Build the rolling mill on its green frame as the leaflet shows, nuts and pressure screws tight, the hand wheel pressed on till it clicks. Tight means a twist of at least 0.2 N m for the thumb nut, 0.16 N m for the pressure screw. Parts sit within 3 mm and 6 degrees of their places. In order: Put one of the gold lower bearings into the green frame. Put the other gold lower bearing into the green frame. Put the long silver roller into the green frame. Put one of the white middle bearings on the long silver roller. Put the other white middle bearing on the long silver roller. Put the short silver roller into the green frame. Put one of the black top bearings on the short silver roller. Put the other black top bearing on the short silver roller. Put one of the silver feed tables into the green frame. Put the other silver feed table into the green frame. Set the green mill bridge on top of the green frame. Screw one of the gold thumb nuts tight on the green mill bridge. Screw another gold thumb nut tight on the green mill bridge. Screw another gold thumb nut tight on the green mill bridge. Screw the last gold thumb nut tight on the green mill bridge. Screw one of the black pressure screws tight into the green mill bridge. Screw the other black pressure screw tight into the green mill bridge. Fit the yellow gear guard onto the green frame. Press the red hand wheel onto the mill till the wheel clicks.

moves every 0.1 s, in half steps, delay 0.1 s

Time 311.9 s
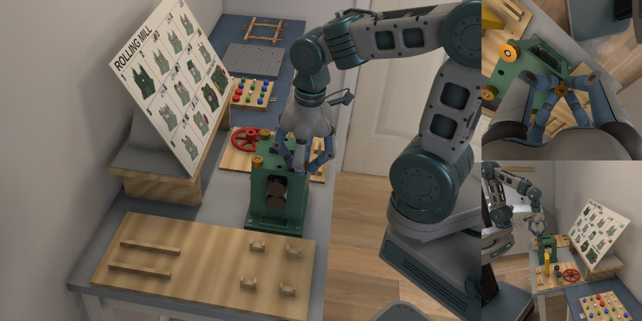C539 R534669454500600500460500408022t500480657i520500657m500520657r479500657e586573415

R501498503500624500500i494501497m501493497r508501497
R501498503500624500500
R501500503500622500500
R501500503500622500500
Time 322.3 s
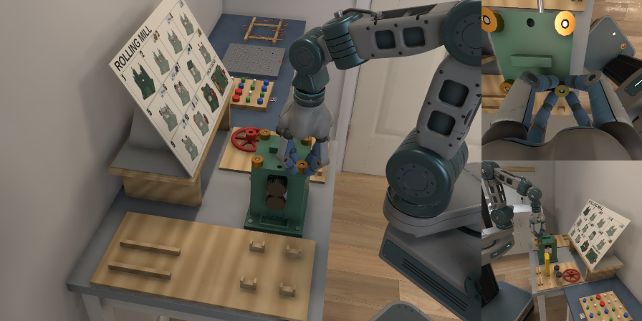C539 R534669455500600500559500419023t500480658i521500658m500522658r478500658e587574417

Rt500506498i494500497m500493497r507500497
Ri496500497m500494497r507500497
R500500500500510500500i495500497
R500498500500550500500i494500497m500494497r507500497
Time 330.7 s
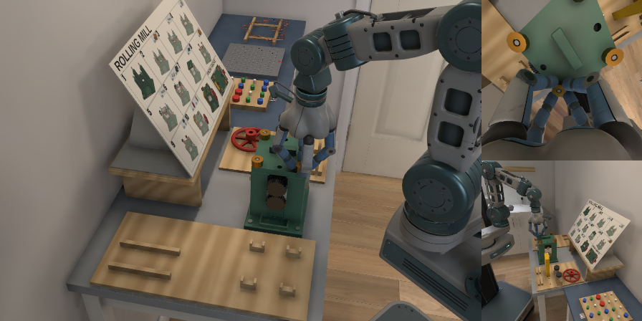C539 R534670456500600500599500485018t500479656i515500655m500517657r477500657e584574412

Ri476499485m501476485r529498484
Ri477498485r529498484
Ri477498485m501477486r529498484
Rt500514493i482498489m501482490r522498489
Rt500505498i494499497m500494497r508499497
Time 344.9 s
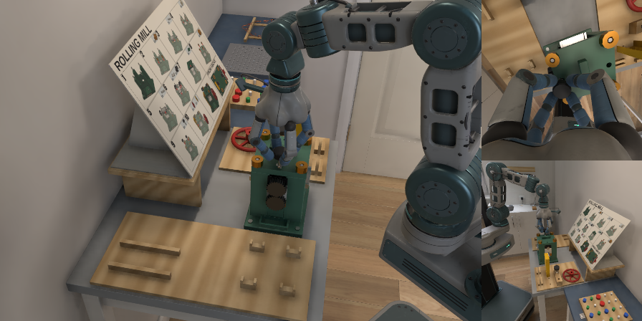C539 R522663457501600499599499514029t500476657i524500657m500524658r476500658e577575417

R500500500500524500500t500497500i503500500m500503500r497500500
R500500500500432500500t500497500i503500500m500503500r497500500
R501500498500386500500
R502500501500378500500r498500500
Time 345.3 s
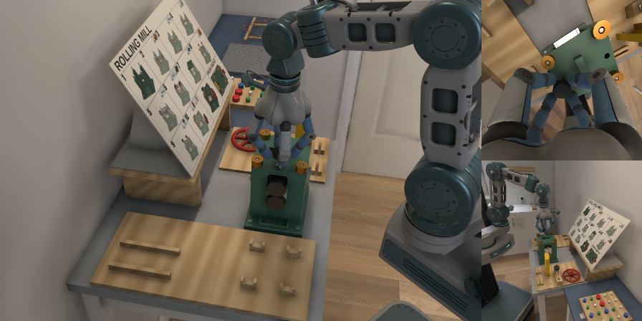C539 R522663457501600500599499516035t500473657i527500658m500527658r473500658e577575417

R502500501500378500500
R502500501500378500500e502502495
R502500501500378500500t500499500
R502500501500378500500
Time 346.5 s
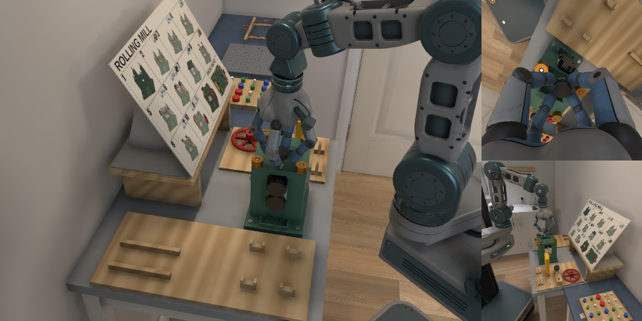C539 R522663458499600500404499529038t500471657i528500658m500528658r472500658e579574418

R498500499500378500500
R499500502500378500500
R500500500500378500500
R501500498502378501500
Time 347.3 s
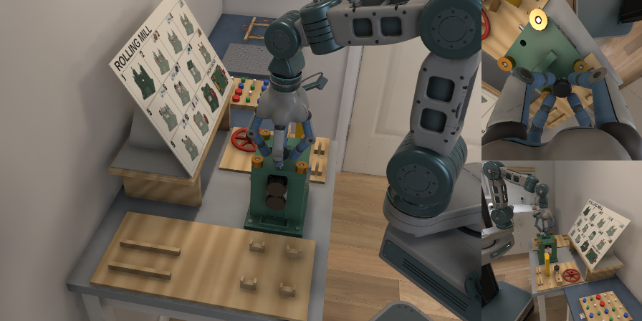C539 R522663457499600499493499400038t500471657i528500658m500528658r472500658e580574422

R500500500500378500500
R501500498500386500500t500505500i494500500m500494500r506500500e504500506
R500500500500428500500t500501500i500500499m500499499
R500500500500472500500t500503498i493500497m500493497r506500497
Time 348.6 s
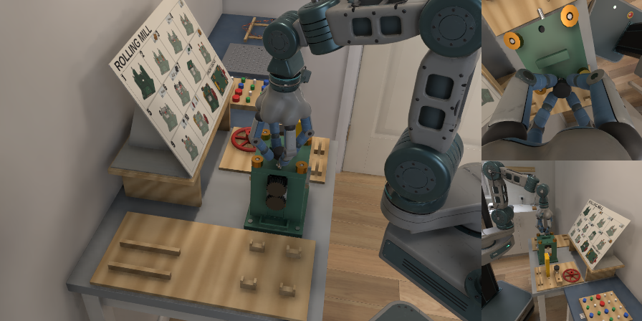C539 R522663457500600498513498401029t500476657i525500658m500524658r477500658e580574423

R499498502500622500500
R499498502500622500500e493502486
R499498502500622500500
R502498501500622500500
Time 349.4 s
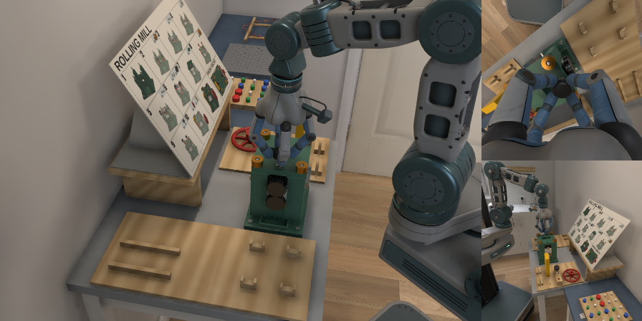C539 R522663457499600500400499509029t500476657i525500658m500524658r477500657e579574419

R502498501500622500500
R502498501500622500500
R500498500500622500500
R500498500500624500500
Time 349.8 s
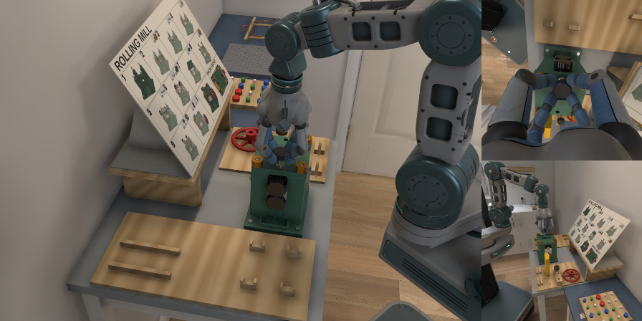C539 R522663457500600501444499583029t500476657i525500658m500524658r477500657e578574418

R500498500500622500500
R500498500500622500500
R500498500500622500500
R500498500500622500500
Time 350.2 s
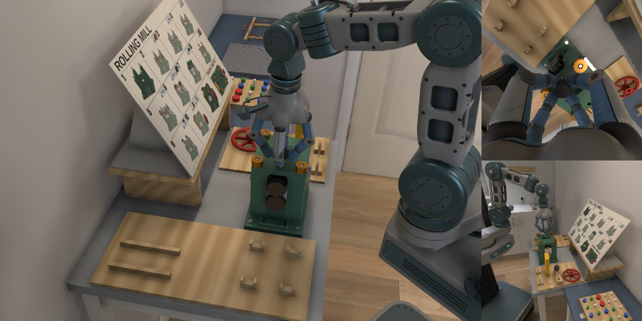C539 R522663457501600501531499595029t500476657i525500658m500524658r477500658e578574417

R500498500500622500500e494504493
R500498500500622500500
R500498500500622500500t500504498i493500497m500493497r507500497
R500500500500622500500t500499500i499500500m500499500r499500500
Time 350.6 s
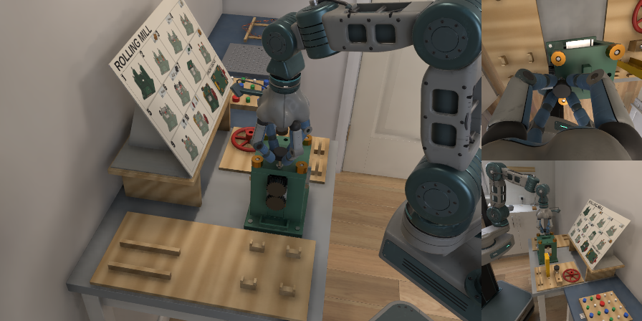C539 R522663457501600500593499536029t500476657i525500658m500524658r477500658e577575417

R500498500500570500500t500498500i502500500m500502500r498500500
R500498500500474500500t500496500i504500500m500504500r497500500
R500500500500404500500
R500500500500380500500t500499500
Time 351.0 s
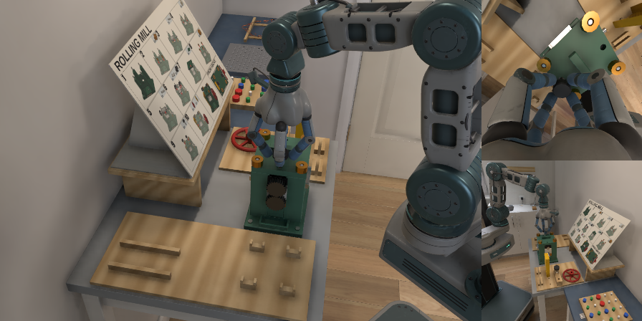C539 R522663457501600499600499495034t500473657i527500658m500526658r474500658e577575417

R502500501500378500500m500502500r498500500
R502500501500378500500m500501500
R502500501500376500500e502502495
R502500501500376500500t500499500i500500499
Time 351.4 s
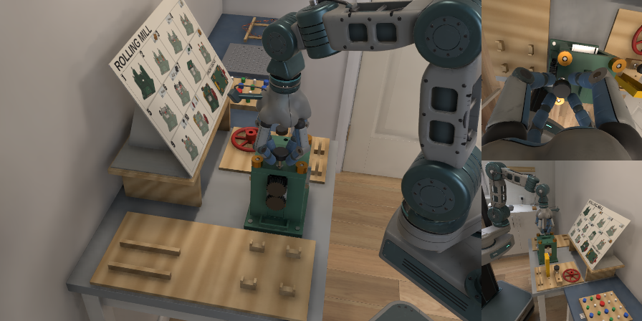C539 R522663457501600501567499574038t500472657i529500658m500529658r472500658e577575417

R502500501500378500500
R499500502500378500500
R499500502500378500500
R500500500500378500500
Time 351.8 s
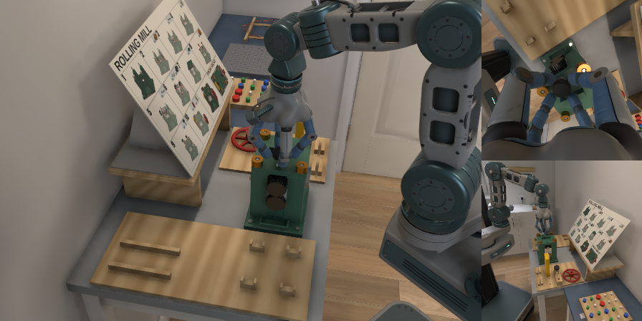C539 R522663457500600501484499599038t500471657i529500657m500529658r472500658e578575417

R499500502500378500500
R499500502500378500500
R499500502500378500500
R500500500501378498500e498500504
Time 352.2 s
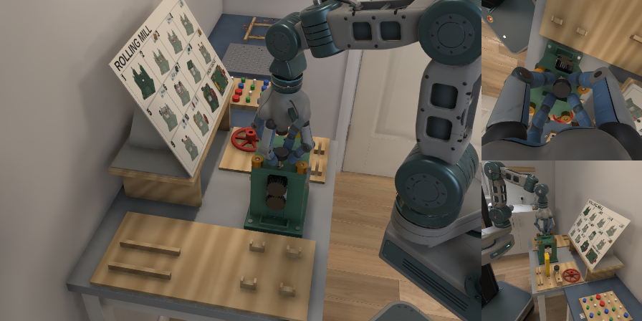C539 R522663457499600501413498549039t500471657i529500657m500529658r472500658e579574418

R500500500500378500500
R499500497500378500500
R499500502500378500500
R499500502500378500500
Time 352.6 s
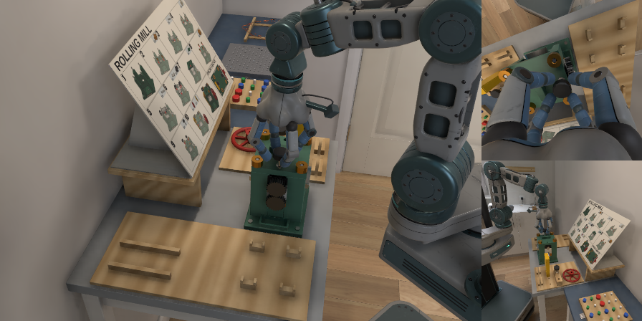C539 R522663457498600500407498462039t500471657i529500657m500529658r472500658e579574419

R500498500500378500500e498500504
R501498498500380500500
R499500497500380500500
R500500500502378501500
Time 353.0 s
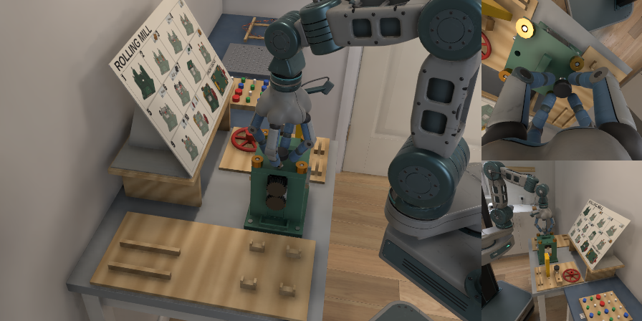C539 R522663457499600498471498404039t500471657i529500657m500529658r472500658e579574421

R500500500502378501500t500504500i496500500m500494499r506500499
R501500498500378500500
R500500500500404500500t500504501i496500501m500494500r505500500
R500500500500452500500t500499500i501500500m500499500r501500500
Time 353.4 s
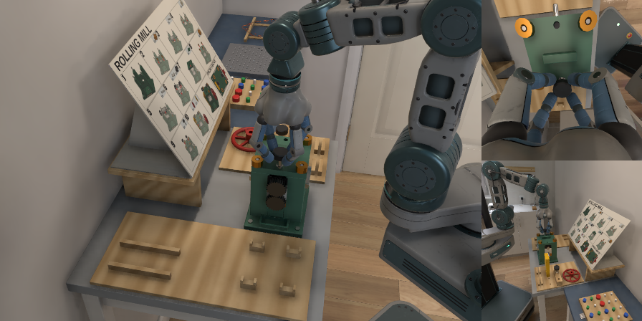C539 R522663457500600499557499418032t500474657i527500657m500525658r475500657e581574424

Rt500502499i496500498m500495498r504500498
Rt500505497i491500495m500490495r508500496
Rt500508497i487500495m500487494r512500495
R499498502500508500500i488500495r511500495
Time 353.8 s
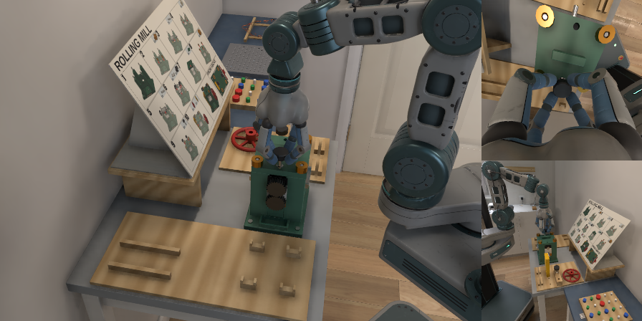C539 R522663457501600499573499432030t500475657i526500657m500524658r477500657e581574425

R499498502500550500500t500506498e494500489
R499498502500596500500
R499498502500618500500
R501500503500622500500
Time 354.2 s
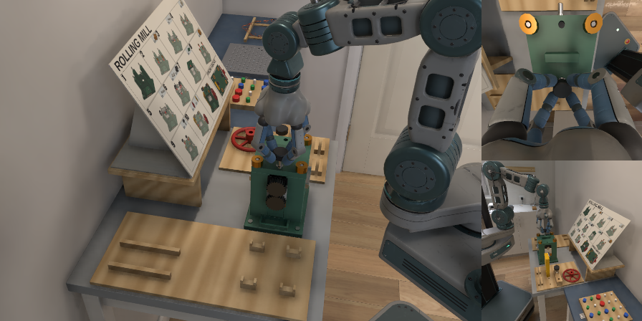C539 R522663457500600499545499411029t500476657i525500657m500524657r478500657e580574423

R501498503500622500500
R501498503500622500500
R501500503500622500500
R502498501500622500500
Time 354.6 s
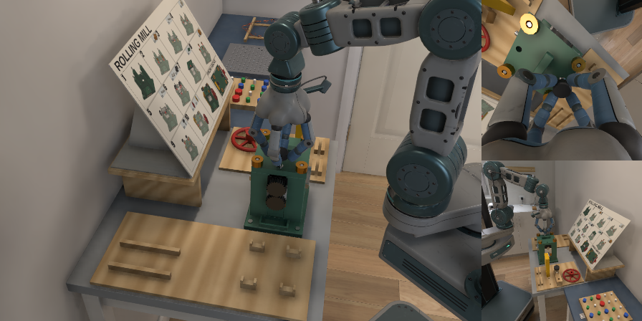C539 R522663457499600499459499409029t500476657i525500657m500524657r478500657e580574421

R502498501500622500500e494502484
R502500501500622500500
R502498501500624500500
R502498501498622499500
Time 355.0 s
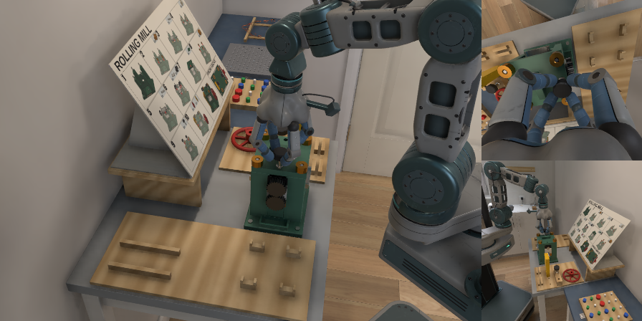C539 R522663457499600500407499465029t500476657i525500657m500524657r478500657e579574419

R500500500500622500500
R500500500500622500500
R500498500500622500500
R500498500500622500500
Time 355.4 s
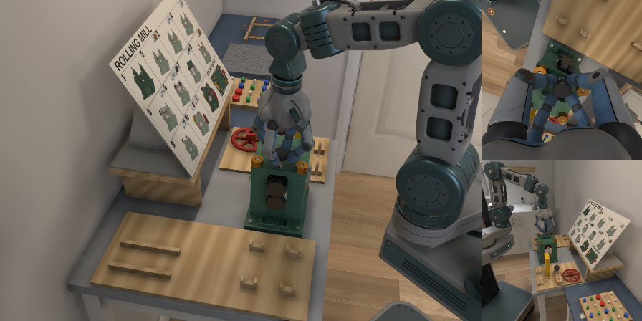C539 R522663457499600501420499560029t500476657i525500657m500524657r477500657e578574418

R500498500500622500500
R500500500500622500500
R500500500500622500500
R498498499502622501500
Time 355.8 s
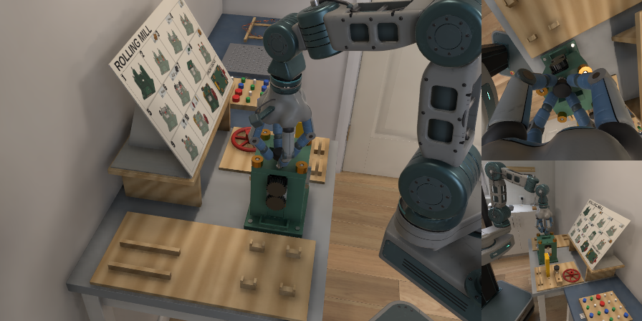C539 R522664457501600501497499600029t500476657i525500657m500523657r477500657e577574417

R498498499502622501500
R498500499500624500500
R498500499500624500500
R497498501500622500500t500505498i492500497m500491496r508500497
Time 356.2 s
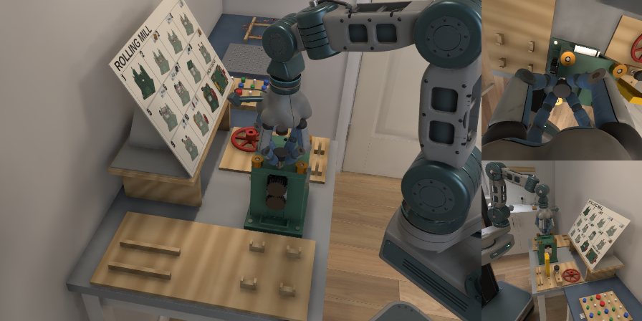C539 R522664457501600500577499564029t500476657i525500657m500524657r477500657e577575417

R497498501502622501500t500502499i497500499m500497499r503500499
R499500502502606501500t500499500i501500500m500501500r499500500
R500500500500522500500t500497500i503500500m500502500r497500500e499504493
R500500500500432500500
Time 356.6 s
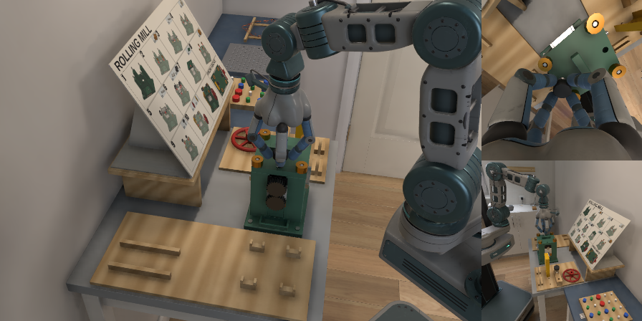C539 R522663457501600500599499484031t500475657i526500657m500525658r476500657e577575417

R502500501500388500500
R501500503500378500500
R502500501500378500500i499500500
R503498499500378500500
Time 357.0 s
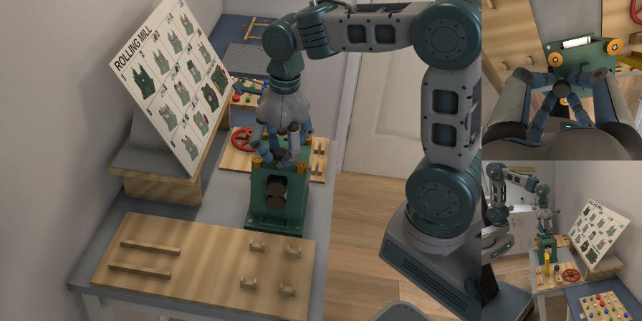C539 R522664457501600500588499548035t500473657i528500657m500526657r474500657e577575417

R502500501500378500500
R499500502500378500500m500502500r499500500
R499500502500378500500
R502500501500378500500t500499500i501500500r498500500e501500498
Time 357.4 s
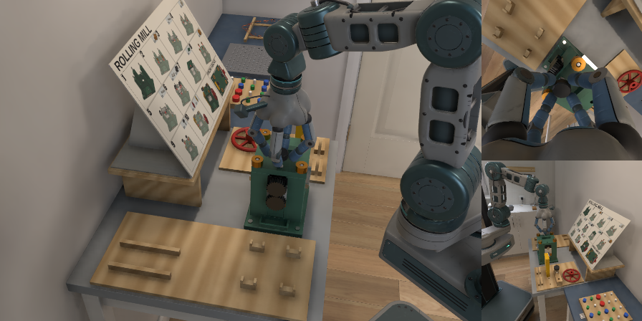C539 R522663457500600501529499596035t500473657i527500657m500526657r474500657e578574417

R502500501500378500500
R500500500500378500500
R499500502501378498500
R499500502501378498500t500504500i496500500m500495500r504500500
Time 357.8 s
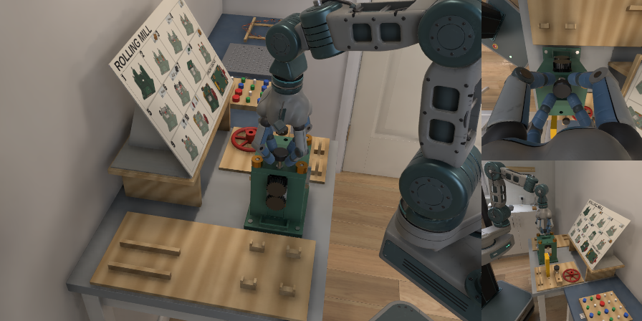C539 R522663457499600501434498575037t500472657i528500657m500528657r472500657e578574417

R500500500500378500500
R500500500500386500500i496500500m500495500r504500500
R499500502500428500500t500499500i501500500m500500499r504500500
Rm500500499r504500500
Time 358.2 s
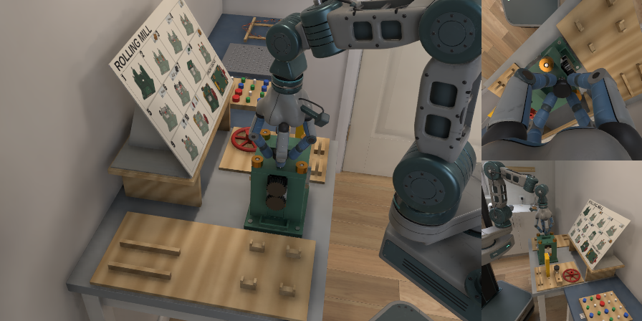C539 R522663457498600500400498498031t500475657i526500658m500525658r475500657e579574419

Rt500501500i497500499m500497499r501500500
Rt500504498i492500497m500491497r505500497
Rt500506498i489500496m500489496r508500496
R500500500500526500500t500509497i485500494m500485494r513500494
R502500501500574500500t500513495i479500490m500479490r519500490
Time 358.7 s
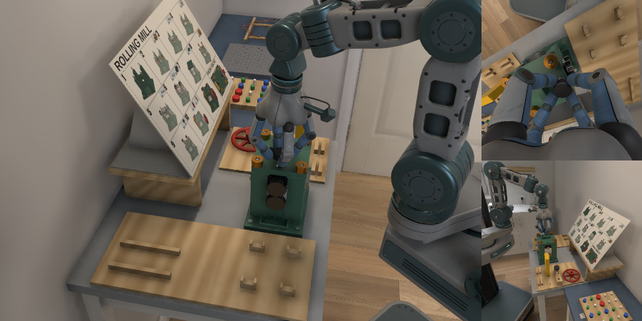C539 R522664457499600500401499487030t500475657i526500657m500524657r477500657e579574419

R502500501500608500500t500514494i477500489m500477489r521500489e494504489
R502498501500620500500t500515493i474500487m500474486r524500487
R501498498500622500500t500517491i472500484m500472484r526500485
R500498500500622500500t500518491i471500484m500471483r527500484
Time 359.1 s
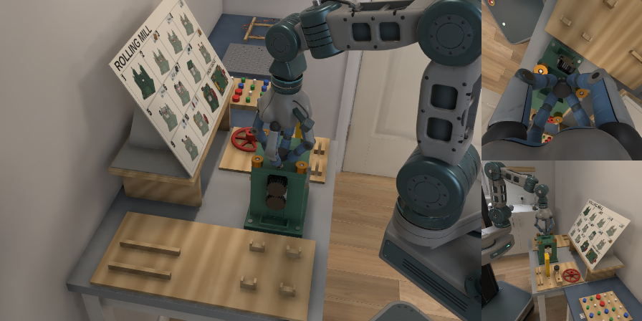C539 R522664457499600501414499552028t500476657i525500657m500523657r478500657e578574418

R500498500500622500500
R500498500500622500500
R500498500500622500500
R500498500500622500500
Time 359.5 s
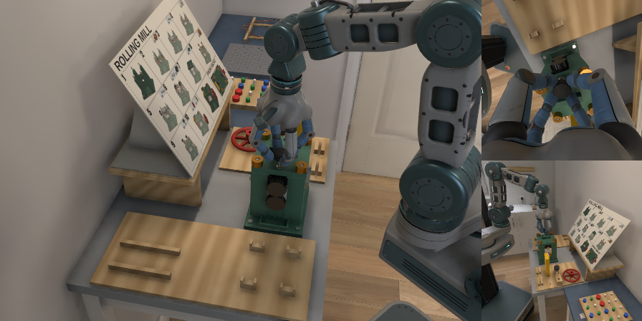C539 R522664457500600501487499599027t500476656i525500657m500523657r478500656e578575417

R500498500500622500500
R498498499500622500500
R498498499500624500500t500515492i474500486m500473485r524500487
R500498500500624500500t500517491i472500484m500470483r527500484
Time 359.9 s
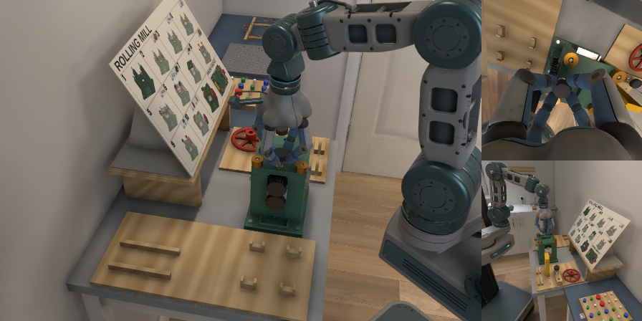C539 R522664457501600500568499573027t500477656i524500657m500523657r478500657e577575417

R500500500502626501500
R497500501502626501500i471500484r527500485
R499500502500600500500t500517492m499470483
R499500502500552500500
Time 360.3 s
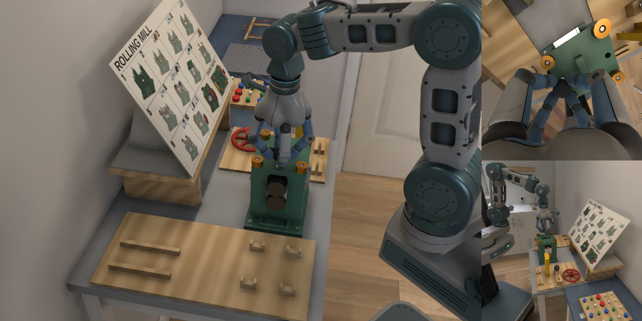C539 R522664457501600500600499493027t500477656i524500657m500523657r478500656e577575417

R499500502500518500500
hold
hold
Rt500508496i485500493m500484492r514500493
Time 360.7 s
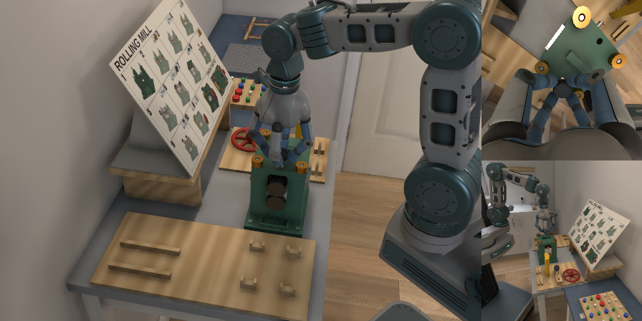C539 R522664457501600500596499473027t500477656i525500657m500523657r478500657e576575417

Rt500499500i501500500m500499500r501500500
Rt500498500i502500500m500502500r498500500
Rt500497500i503500500m500503500r497500500
hold
hold
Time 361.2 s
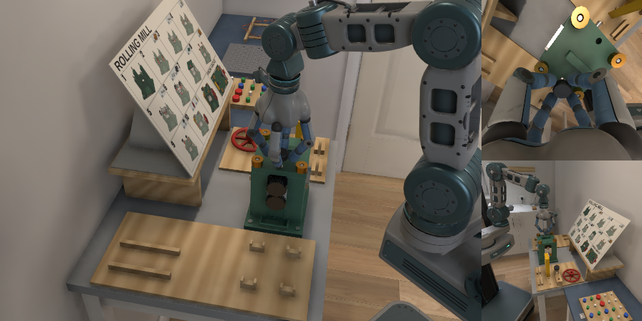C539 R522664457501600500596499471034t500474656i527500657m500527658r474500657e576575417

R501500498t500501500
hold
Rt500501500m500502500r498500500
Rt500499501i501500500
hold
R500498500t500498501r499500500
R500486500r499500500
R500474500t500498500
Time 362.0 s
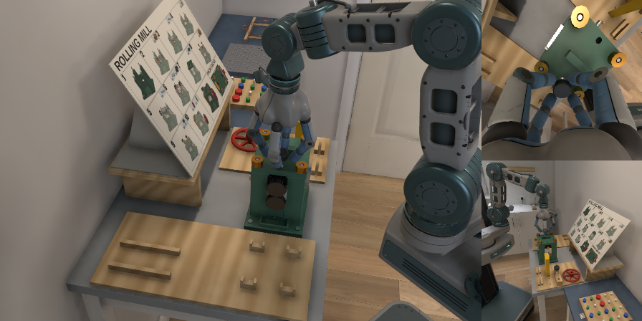C539 R522663457501600499596499471037t500473657i529500657m500529658r472500657e576575417

R502468501r499500500
R502470501t500499500
R499480502
hold
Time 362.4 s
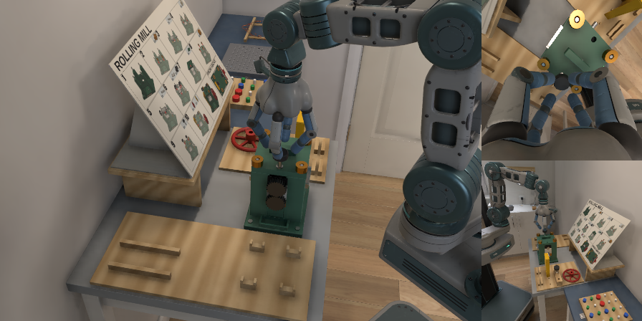C539 R522657457501600500596499471039t500471657i529500657m500529658r471500657e578575416

hold
hold
hold
R503490519500490500500t500499500i501500500m500501500r499500500
R505478542500474500500
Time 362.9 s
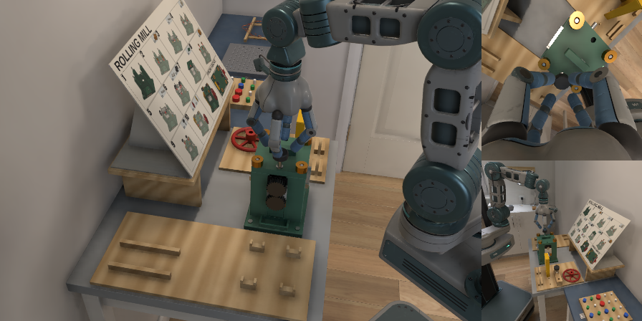C539 R522657457501600500596499471039t500471657i529500657m500529658r471500657e578575416

R507470571499448502500e483504528
R510470590499424502500
R509480596500410500500
R507492600500406500500
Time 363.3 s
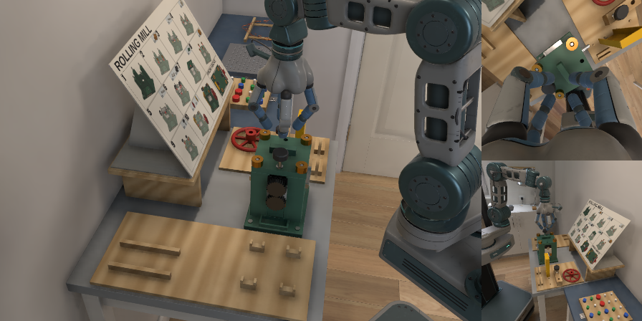C539 R523651470500600499600500506041t500470657i530500657m500530658r470500657e575575422

R508504598500404500500
R509510596499402502500
R509514596499402502500
R508518598502404501500
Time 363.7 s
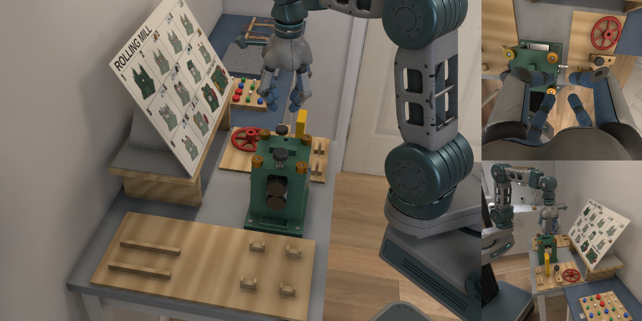C539 R525651491501600499572500569041t500470657i530500657m500530658r470500657e570577436

R510518599502404501500
R511518597501406503500
R509526587499424502500
R507536571502446501500e485524557
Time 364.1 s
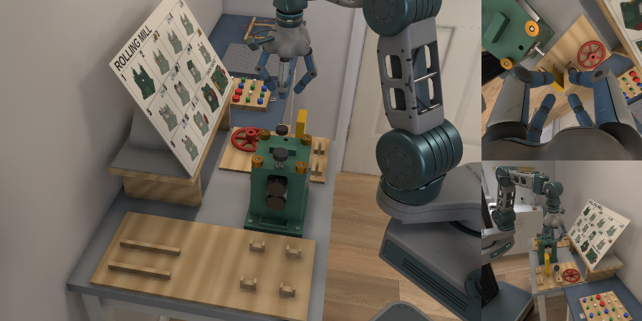C539 R527655512500600500511500599041t500470657i530500657m500530658r470500657e566579452

R503548541502472501500
R502558514502490501500
R501564503
R500564500
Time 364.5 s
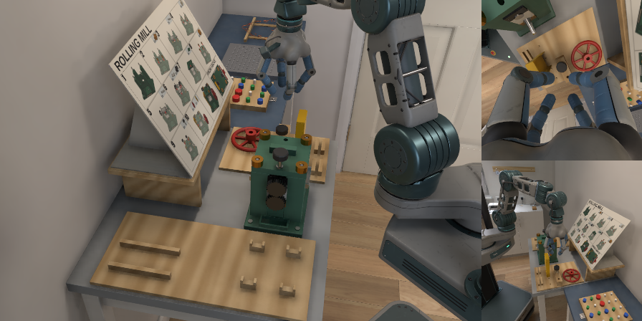C539 R529665522500600499485501599041t500470657i530500657m500530658r470500657e564584461

R499564497
R501564498
R500558500
R500548500
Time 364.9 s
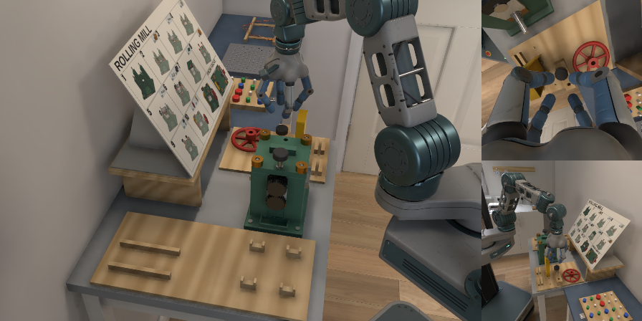C539 R528678522500600500485500599041t500470657i530500657m500530658r470500657e562586464

R501526498
R501508498
hold
hold
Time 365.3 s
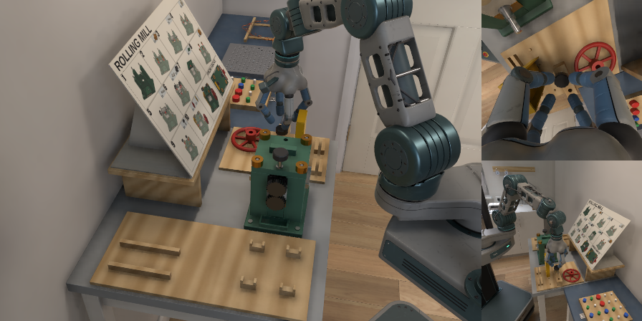C539 R528685521500600500485500599041t500470657i530500657m500530658r470500657e561588465

R499514502
R500526500
R502532501
R502530501
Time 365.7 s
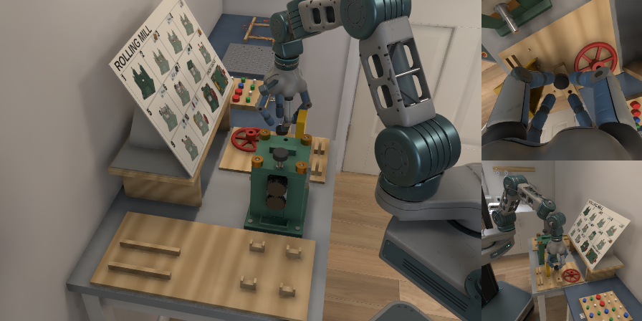C539 R528688522500600500485500599041t500470657i530500657m500530658r470500657e560589466

R500526500
R500520500
R500512500
hold
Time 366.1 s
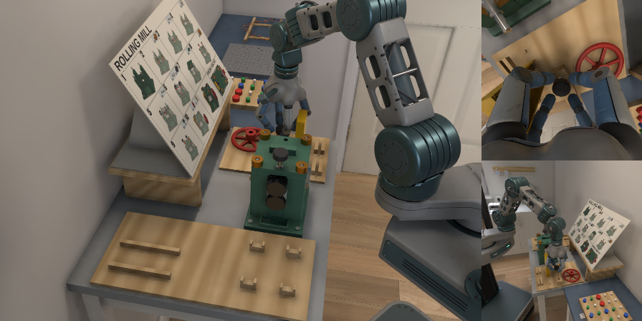C539 R528693522500600500485500599041t500470657i530500657m500530658r470500657e559591468

R500500500
Rt500504500i496500500m500494500r504500500
hold
Rt500504500i496500500r504500500
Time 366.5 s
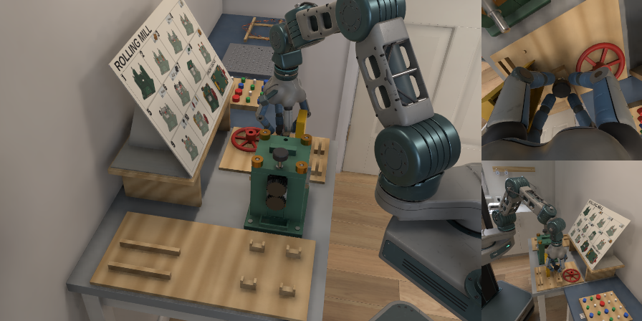C539 R528694522500600500485500599036t500472657i528500657m500527658r472500657e559591468

Rt500504500i495500500m500494499r504500500
Rt500499500m500499499r504500500
Rt500501500i499500500m500498499r499500500
Rt500503499i496500498m500494498r504500498
Rt500507497i491500496m500489496r509500496
Ri492500496m500490496
